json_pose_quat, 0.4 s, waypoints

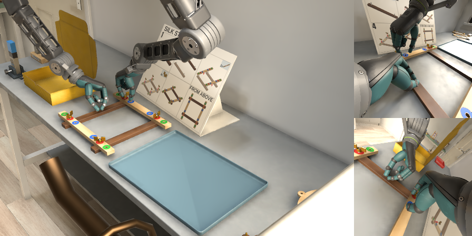R 121 53 855, 0 0 -100, -29 96 0, 18, tips 15 22 124, 15 67 124, 6 43 74, -10 40 66. L 16 66 824, -12 -62 -78, -98 19 0, 0, tips 20 -37 123, 17 -53 122, 7 -43 73, -10 -41 65. Base. Camera -457 -1268 1599, 45 74 -51, 85 -52 0
{"right": {"position": [0.121, 0.053, 0.855], "rotation": [0.000, 0.145, -0.989, 0.001], "gripper": 0.018, "thumb": [0.015, 0.022, 0.124], "index": [0.015, 0.067, 0.124], "middle": [0.006, 0.043, 0.074], "ring": [-0.010, 0.040, 0.066]}, "left": {"position": [0.016, 0.066, 0.824], "rotation": [0.257, 0.602, -0.726, 0.212], "gripper": 0.000, "thumb": [0.020, -0.037, 0.123], "index": [0.017, -0.053, 0.122], "middle": [0.007, -0.043, 0.073], "ring": [-0.010, -0.041, 0.065]}, "base": [0.000, 0.000, 0.000]}

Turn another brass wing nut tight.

{"right": {"position": [0.139, 0.074, 0.855], "rotation": [-0.003, 0.146, -0.989, -0.001], "gripper": 0.022, "thumb": [0.016, 0.021, 0.124], "index": [0.015, 0.074, 0.125], "middle": [0.007, 0.044, 0.074]}, "left": {"position": [0.014, 0.068, 0.814], "rotation": [0.255, 0.603, -0.727, 0.207], "gripper": 0.006, "thumb": [0.015, -0.032, 0.124], "index": [0.015, -0.061, 0.125], "middle": [0.007, -0.044, 0.073], "ring": [-0.010, -0.041, 0.064]}}
